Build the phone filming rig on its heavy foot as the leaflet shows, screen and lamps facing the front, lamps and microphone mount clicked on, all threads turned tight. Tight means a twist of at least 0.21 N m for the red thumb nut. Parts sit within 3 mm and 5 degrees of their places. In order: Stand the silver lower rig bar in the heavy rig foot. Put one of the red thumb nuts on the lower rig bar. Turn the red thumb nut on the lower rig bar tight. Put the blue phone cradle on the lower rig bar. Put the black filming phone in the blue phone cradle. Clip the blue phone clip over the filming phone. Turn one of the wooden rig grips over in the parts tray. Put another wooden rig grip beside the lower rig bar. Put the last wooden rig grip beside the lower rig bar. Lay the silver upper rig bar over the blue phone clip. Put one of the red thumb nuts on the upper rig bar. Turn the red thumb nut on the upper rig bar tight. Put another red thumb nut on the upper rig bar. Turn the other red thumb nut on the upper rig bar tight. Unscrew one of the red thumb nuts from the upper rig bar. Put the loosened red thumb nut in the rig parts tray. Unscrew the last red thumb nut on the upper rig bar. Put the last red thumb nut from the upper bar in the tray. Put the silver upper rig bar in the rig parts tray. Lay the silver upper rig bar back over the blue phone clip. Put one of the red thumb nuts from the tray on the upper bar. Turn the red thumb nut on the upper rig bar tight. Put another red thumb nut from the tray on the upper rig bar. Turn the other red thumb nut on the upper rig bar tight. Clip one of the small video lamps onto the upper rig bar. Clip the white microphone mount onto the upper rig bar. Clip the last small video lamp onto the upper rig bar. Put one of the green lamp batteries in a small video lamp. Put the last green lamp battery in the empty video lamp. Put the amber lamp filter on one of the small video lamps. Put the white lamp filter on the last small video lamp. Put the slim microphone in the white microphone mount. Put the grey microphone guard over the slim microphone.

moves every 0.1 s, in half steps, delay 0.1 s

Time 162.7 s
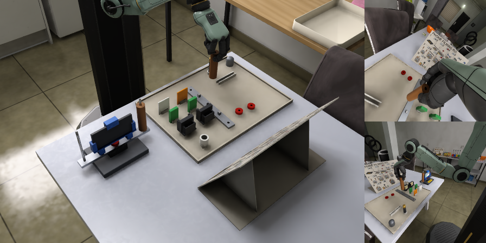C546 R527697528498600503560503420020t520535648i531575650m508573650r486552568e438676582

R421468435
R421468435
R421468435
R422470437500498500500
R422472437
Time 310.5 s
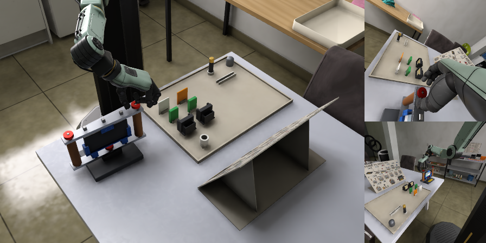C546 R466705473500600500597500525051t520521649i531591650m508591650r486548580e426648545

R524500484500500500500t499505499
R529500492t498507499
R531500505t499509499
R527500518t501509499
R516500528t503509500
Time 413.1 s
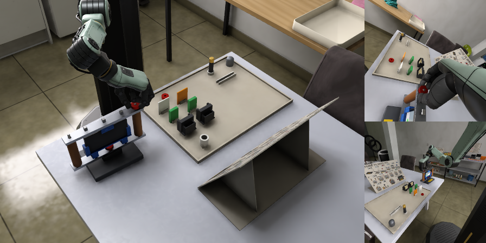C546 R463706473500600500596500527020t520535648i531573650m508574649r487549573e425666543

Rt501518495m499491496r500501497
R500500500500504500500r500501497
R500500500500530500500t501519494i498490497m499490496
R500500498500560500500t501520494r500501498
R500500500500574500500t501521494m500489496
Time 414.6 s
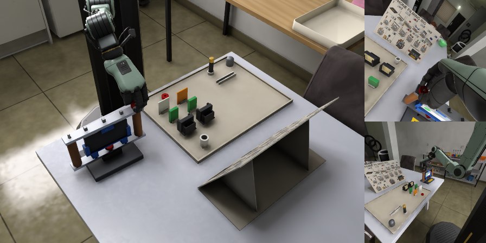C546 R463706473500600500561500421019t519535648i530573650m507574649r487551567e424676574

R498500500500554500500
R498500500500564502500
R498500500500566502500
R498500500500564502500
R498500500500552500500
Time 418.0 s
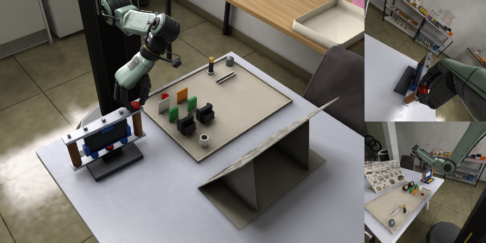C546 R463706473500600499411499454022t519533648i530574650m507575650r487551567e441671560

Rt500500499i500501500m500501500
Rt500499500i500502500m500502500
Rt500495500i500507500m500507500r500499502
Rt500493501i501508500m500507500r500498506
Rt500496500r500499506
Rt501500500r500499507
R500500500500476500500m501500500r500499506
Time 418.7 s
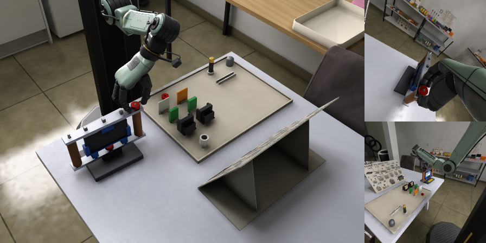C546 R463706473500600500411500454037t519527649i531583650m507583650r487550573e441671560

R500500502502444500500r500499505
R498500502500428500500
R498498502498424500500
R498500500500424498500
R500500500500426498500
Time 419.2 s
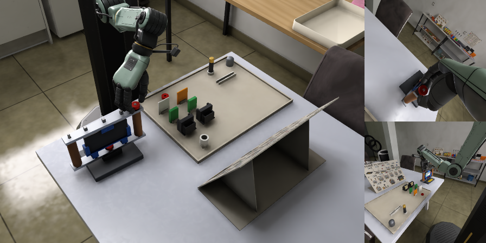C546 R463706473499600500444500417036t520528648i531584650m508583650r487548579e433675570

R500500500498430498500
R500500500498432498500
R500500500498434498500
R500500500500436498500
R498498498500438498500
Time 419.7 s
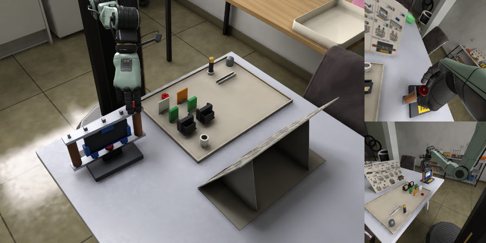C546 R463706473499600500507500400036t520528648i531584650m508583650r487549579e425677578

R498498498500438498500
R500500498500436500500
R500500498500434500500
R500500500500432498500
R500500498502430498500
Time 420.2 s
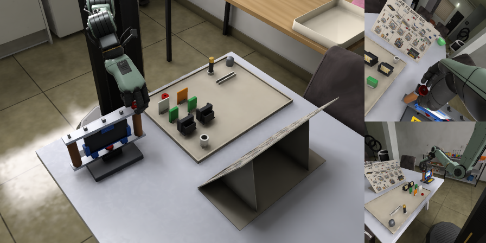C546 R463706473499600500564500423036t520528648i531584650m508583650r487549579e424676573

R498500498502430500500
R498498498500450500500
R500500500
R500500502502498500500
hold
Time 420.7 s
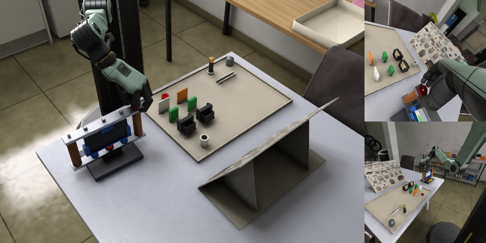C546 R462706473500600499593500462036t520528648i531584650m508583650r487549579e423674562

Ri500499500m500499500
R500500500t500502500i500498500
Rt500500501i500499500
R500500502t500501500
hold
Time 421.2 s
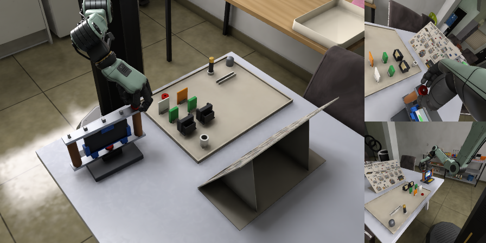C546 R463706473500600500593500462034t520529649i531582650m508582650r487549579e423674562

hold
hold
Rt500502500i500497500m500497500
Rt500504500i500495500m500495500
Ri500495500m500495500
Rt500504500i500494500m500495500
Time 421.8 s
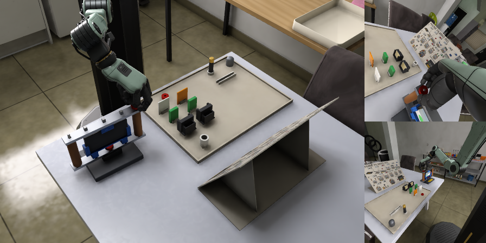C546 R463706473500600500593500462027t520533648i531579650m508579650r487549579e423674562

Rt499504500i500494500m500495500
Rt499499500i500494500m499500500
Rt499500500i500499500m500498500
Rt501509498i499496498m500495498r500500499
Rt502518495i498493497m500491496r500500496
Rt502519495i498492497m499490496
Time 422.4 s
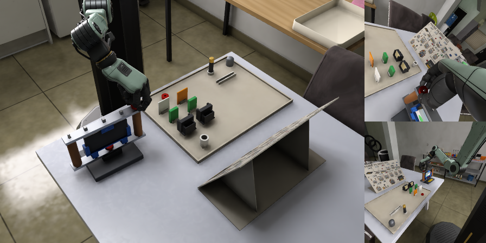C546 R463706473500600500593500462021t520535649i531573650m508576650r487549579e423674562

Ri499492497r500500496
Rt501517495r500500497
Rr500500497
Rr500501497
hold
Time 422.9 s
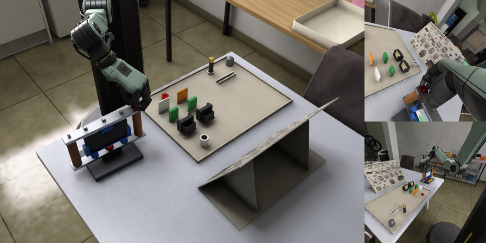C546 R463706473500600500593500462019t520536648i531573649m508576650r487549572e423674562

R500498500500512500500r500501497
R500498500500542500500
R500500500500566500500t501517495i498492498m500490496r500501497
R500498500500570500500t501519495i498491498m500489496
R500498500498568500500t502521493i498490497m500488495r500502499
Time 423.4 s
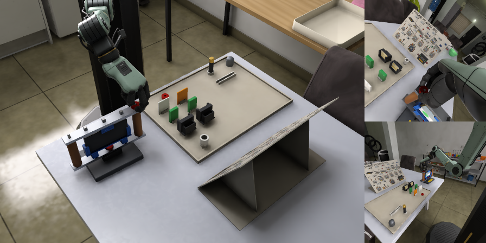C546 R463706473500600501574500432019t519536648i531573650m508576650r487550568e424675569

R498500500498568500500t503524492i498488496m499486494
R498500500500566500500
R498500500500564500500
R498498500498552502500
R498498500498526502500
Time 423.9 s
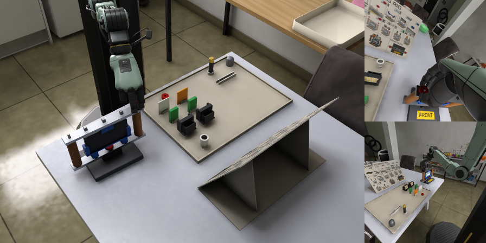C546 R463706473500600500521500402018t517537648i531572650m508576650r487552568e425677578

R498498500500508500500
R496498501t507524492i498490496m499485494
hold
R496498501500510500500
R498500500502534500500
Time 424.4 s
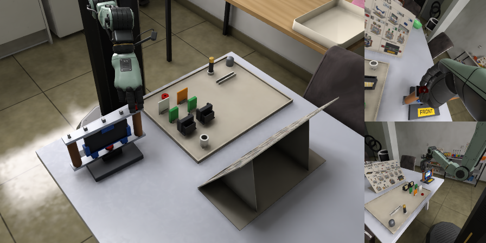C546 R463706473500600499512499401018t517537648i531572650m508576650r487552568e425677579

R498500500502554500500
R498498500500560502500
R498498500500548502500
R498498500500524500500t508523492i497489496
hold
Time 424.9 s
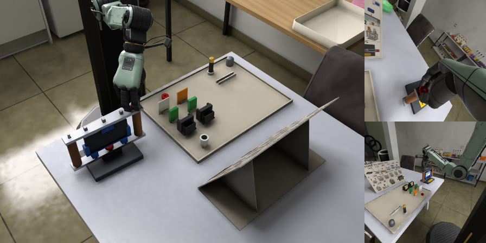C546 R463706473500600499470499405017t515537648i532571649m507576650r487552568e428676576

R496498501502502500500t511523493
hold
hold
R500500500500500500500
Rt512524492i497489496
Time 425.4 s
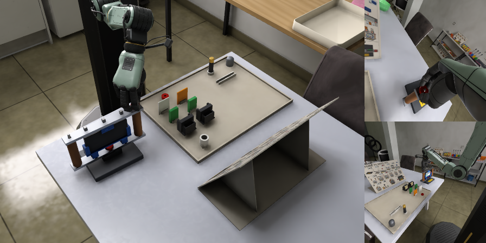C546 R463706473500600500469500405017t516537648i532571649m507576650r487552568e429676575

hold
hold
R500500500500500500500
hold
hold
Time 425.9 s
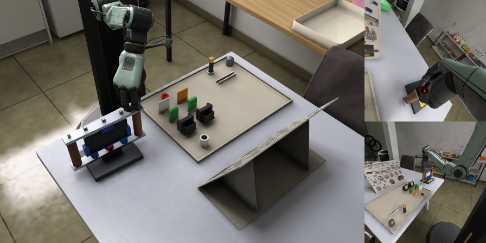C546 R463706473500600499470499405017t517537648i531571649m507576650r487552568e429676575

Rt512524492
Rt510518494i498492497m500489495
Rt503506499i499497499m500496499
Rt499500500i500501500m500501500
Rt500499500
Ri500501500
Rt501500500i500501500m500501500
Rt501498500i500503500m500503500
Rt502494500i500509500m500507500r500498503
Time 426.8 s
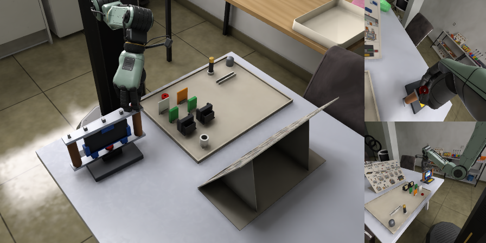C546 R463706473500600499470499405022t516535648i532573650m507578650r487552568e429676575

Rt503492500i500512500m500507499r500497507
Rt502496500i499508500m501503499r500497508
Ri499502500r500499507
Rr500500505
R500500500500496500500r500500503
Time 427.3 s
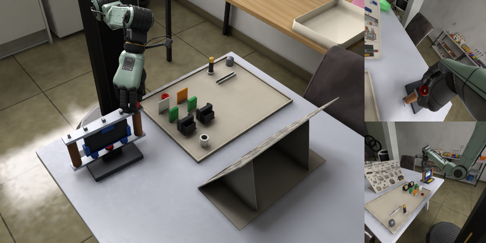C546 R463706473500600499470500405038t519528648i531585650m508585649r487549576e429676575

R498498500500474500500
R496498501502448500500
R496498503500446500500
R496498501498470500500
hold
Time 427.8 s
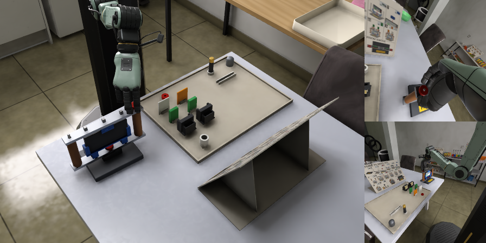C546 R463706473500600500499500400037t519528648i531584650m508584649r487549579e426677578

R502500500
R502500500500500500500
R500500500t501501500i500499500m500498500
R500502500t501504500
R500504500t500499500i500501500m500500501
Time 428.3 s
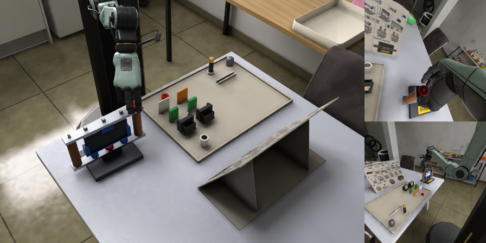C546 R463706473500600500503500400036t519528648i531583650m508584649r487549579e426677578

Rt500501500i499500500m500499500
Rt500507499i499496500m500496499r500500498
Rt500500501i500499500m500499500r500500501
Rm500501500r500500501
Rt500499500i500499500m500499500
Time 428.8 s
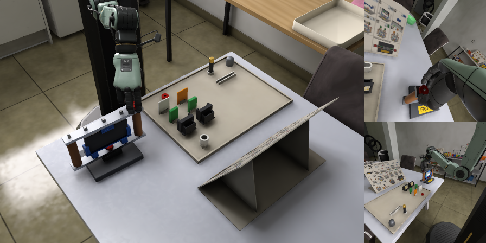C546 R463706473500600500503500400031t519532649i530581650m508581650r487548579e426677578

Rt500505499i500496500m500495500
Rm500496500
Rt500504500i500496500m500496500
Rt500498500i500496500m500495500
Ri500496500m499500500
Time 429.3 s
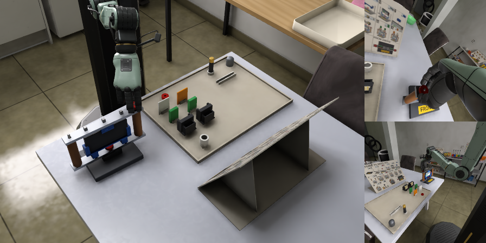C546 R463706473500600500503500400024t519534648i530577650m508577650r487549580e426677578

Rt500498500i500496500
Ri500496500
Rt501506499i500498499m500496499r500500499
Rt501516496i499494497m500491497r500500497
Rt502524493i498490496m500488495r500500496
Rt501517495i498492497m500491496r500500496
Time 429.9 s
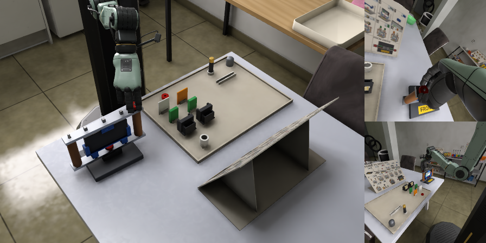C546 R463706473500600500503500400020t520536648i531573649m508576649r487549578e426677578

Rt501514496i499493498m500492497r500500497
Rr500500497
Rr500500497
Rr500501497
Rr500501497
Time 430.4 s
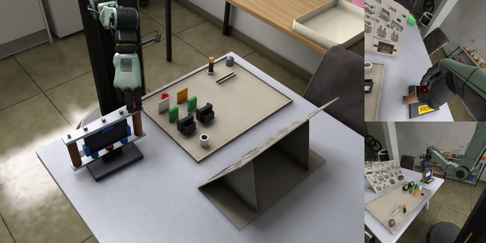C546 R463706473500600500503500400020t520536648i531573649m508576649r487549572e426677578

R500498500500510500500
R500500500502536500500r500501497
R500500500500558500500
R500500500500568500500
R500498500500572500500t505514497r500501499
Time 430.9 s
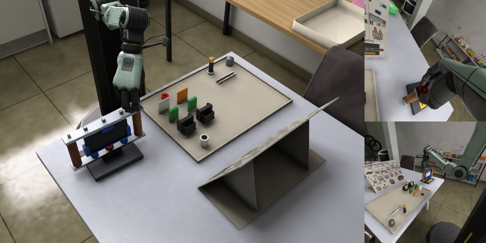C546 R463706473500600500472500404019t516537647i531572649m508576649r487550568e428677576

R498498500500574502500t508516496i498494498m499489496
R496498503500554502500t511519495i498493498m499487495
R496498503502524500500t514521493m499486494
R496498503502506500500i497492497
Rt515521493i497490496
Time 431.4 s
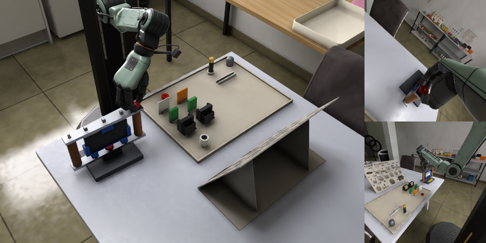C546 R463706473500600500433500425018t513537647i532573649m508576649r487551567e435674568

hold
R500500500500518500500
R500498500500538500500
R500498500502534500500t514521493
hold
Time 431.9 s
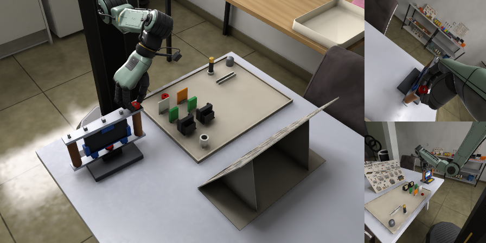C546 R463706473500600500422500437019t514537647i531574649m508575649r487551567e437673565

R502498500500504500500t515522493
hold
Rt513520494m500490496
Rt507509498i499495498m500496498
Rt499500500i500499500m500501500
Rt500499500i500501500
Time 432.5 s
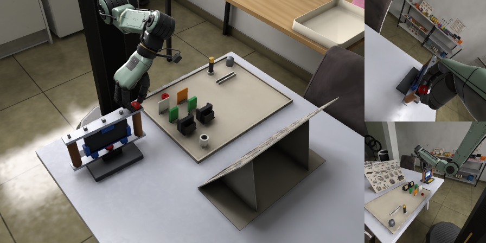C546 R463706473500600500420500440020t514536647i532574649m508575649r487551567e438673564

Rm500501500
R500500500t501499500i499501500
Rt501498500i500502500m500501500
Rt502494500i500507500m500505500r500499502
Rt503494501i499508500m500507500r500498506
Rt504496501i499505500m501505500r500499506
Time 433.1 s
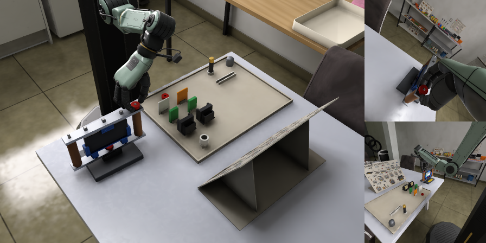C546 R463706473500600500420500440028t515532647i532579650m507579649r487551568e438673564

Rt503499501r500499507
R500500500500474500500r500499506
R500500500500440500500t501500500r500499505
R498500502500424500500t501500500
R498500502500422500500m500500501
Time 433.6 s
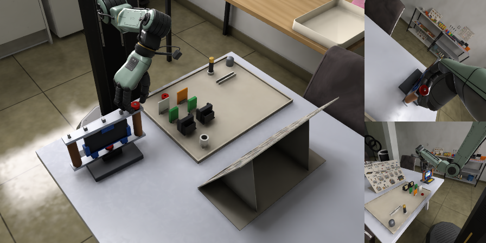C546 R463706473500600500435500424036t519529648i531584650m508584649r487549578e435674568

R498500500500426500500r500500501
R500500500500430498500
R500500500498436498500
R498500500498462498500
hold
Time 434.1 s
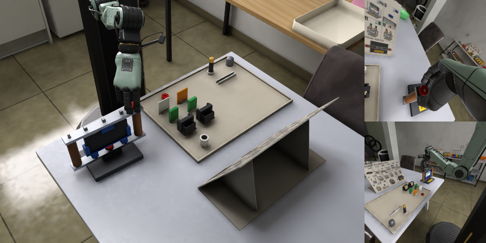C546 R463706473499600500498500400036t519529648i531584650m508584650r487549580e426677577

hold
hold
hold
hold
R500500500500498500500t500501500i500501500m500499499
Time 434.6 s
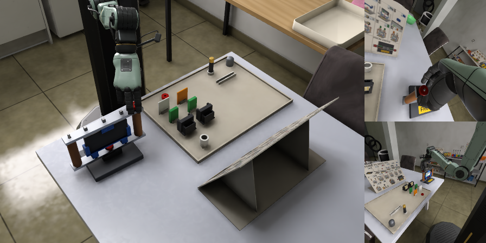C546 R463706473500600500503500400036t519529648i531584650m508584650r487549580e426677578

Rt501505499i500499500m500497499r500500499
Rt501509499i500497500m500495499r500500496
Rt501511498i499495499m500495499
Rt500497501i500501501m500502501r500500502
Rt499494501i500502501
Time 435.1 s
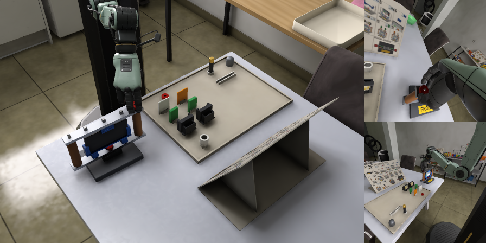C546 R463706473500600500504500400025t520535648i530580649m508578649r487549576e426677578

Rt499493501
Rt500499500i500497500m500496500
Ri500494500m500495500
Rt500501500i500494500m500494500
Ri500494500m500495500
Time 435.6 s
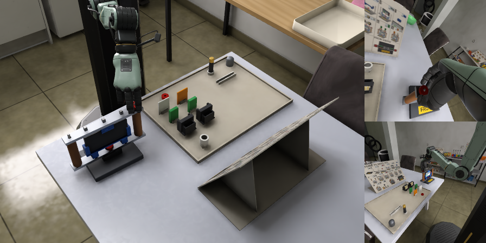C546 R463706473500600500504500400029t519530649i530578650m508578650r487549580e426677578

Ri500494500m500498500
R498500500i500494499m500500499
Rt500502500i500498499m500498499
Rt501508498i499496498m500495498r500500498
Rt501516496i499492497m499491497r500500496
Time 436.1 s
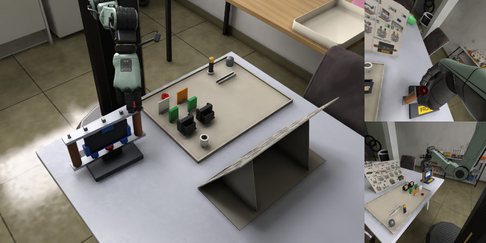C546 R463706473500600500504500400024t519531649i531574650m508576650r487549580e426677578

Rt502523493i498488496m499488495
Rt502522493i498487496m499487495r500500496
Rt502522493r500500497
Ri498487496r500500497
Rr500501497
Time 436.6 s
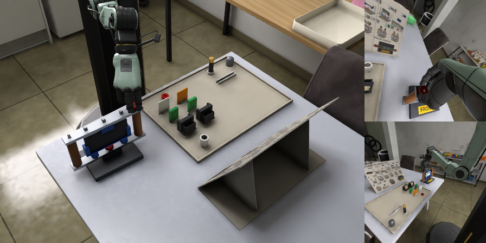C546 R463706473500600500504500400019t520535648i531572650m508574650r487549574e426677578

Rr500501497
R500498502500516500500
R500498502500544500500r500501497
R500498502500560500500
R498500502500568500500
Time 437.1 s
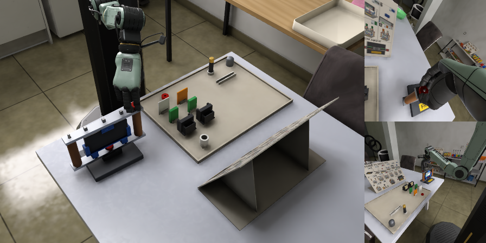C546 R463706473500600500482500402019t517535648i531571650m508575650r487550569e427677577

R498500502502574500500t507521494i497490496m499485494r500501498
R498498502502574502500
R496498503502550502500t511521494
R495498505502520502500t514521494m499484493
hold
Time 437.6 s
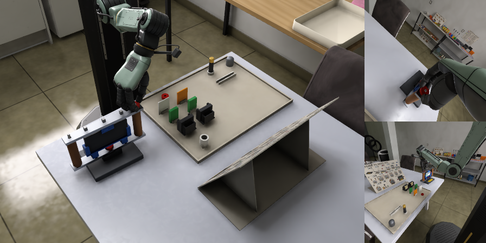C546 R463706472500600499434500425017t510536647i531568649m508576650r487551567e435674568

Rt517521494
R498498502500500500500
Rt518522494
hold
Rt519522494m499483493
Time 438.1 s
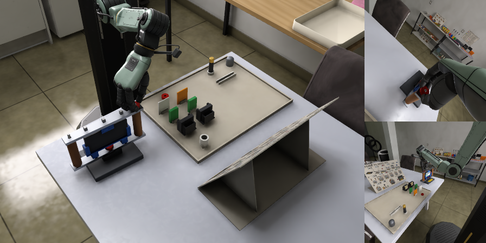C546 R463706472500600499435499424017t511536647i531568649m508576650r487551567e435674568

R500500500500500500500
Rt520522493
hold
hold
hold
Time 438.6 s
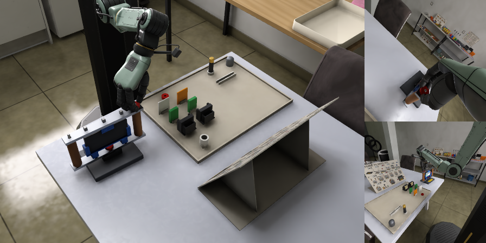C546 R463706472500600499436499423018t515536647i531568649m508576650r487551567e435674568

Rt499509498i499496499m500491497
Rt485493502i501502501m500501501
R499498508t484488503m500502501
Ri501503501m500502500
Rt487494500i500503500
